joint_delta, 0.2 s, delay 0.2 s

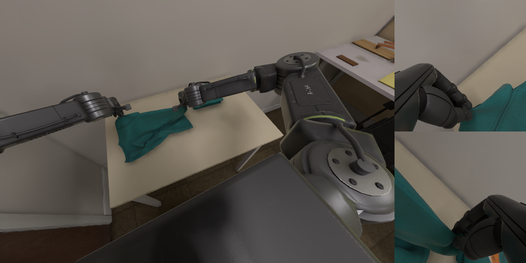R joints 84 48 -107 111 30 -62 88, 560 -176 112, 14 -1 -99, 99 -4 14, 0, tips 11 39 102, 18 46 106, 3 49 106, -11 40 102, -24 42 92. L joints 93 34 -109 102 42 -60 85, 596 97 158, 14 -1 -99, -99 4 -14, 0, tips 12 -31 105, 18 -42 105, 5 -40 106, -11 -38 102, -24 -40 92. Torso joints 691. Base. Camera 117 -31 598, 48 -24 -84, -44 -90 0

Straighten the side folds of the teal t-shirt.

R544520503547512471500500t506526484i498481491m501488494r500500500l500501500 L537527518563504459506500t506464479i497520490m499511494r500500500l500499500 T499 B500500500
